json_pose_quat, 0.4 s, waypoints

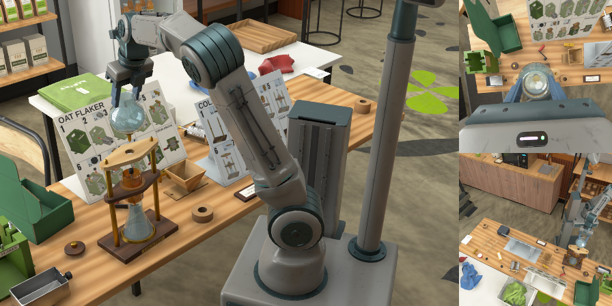R -171 -513 462, -15 -31 -94, -89 45 -1, 52. Base. Camera 1007 189 1119, -80 -28 -52, -33 94 0
{"arm": {"position": [-0.171, -0.513, 0.462], "rotation": [0.146, 0.514, -0.839, 0.096], "gripper": 0.052}, "base": [0.000, 0.000, 0.000]}

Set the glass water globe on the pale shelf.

{"arm": {"position": [-0.166, -0.512, 0.460], "rotation": [0.146, 0.517, -0.838, 0.096], "gripper": 0.042}}
